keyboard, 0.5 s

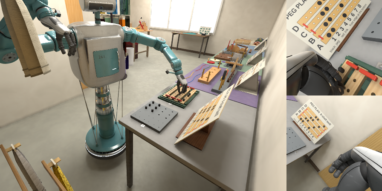R -328 163 638, 0 100 0, 88 0 -48, 33, tips 15 23 124, 24 71 125, 6 70 125. L 318 535 997, 0 100 0, -58 0 82, 7, tips 15 -35 124, 23 -58 125, 6 -57 125. Base. Camera 595, 2 50 86, 100 -4 0

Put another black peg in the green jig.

R> x1 L> d1 f3 w1 k1 x7 index 1 -2 1
